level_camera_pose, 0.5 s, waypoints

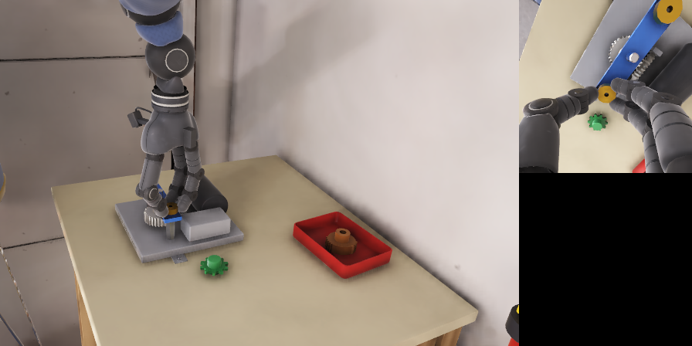R -127 429 754, 0 100 1, 52 0 85, 16, tips 0 -21 176, 15 17 178, -15 17 178. Camera 1371, 3 43 90, 100 -8 0
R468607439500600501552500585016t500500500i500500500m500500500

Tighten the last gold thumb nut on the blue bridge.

R468607438499600500559501581023t500498499i500505500m500505499
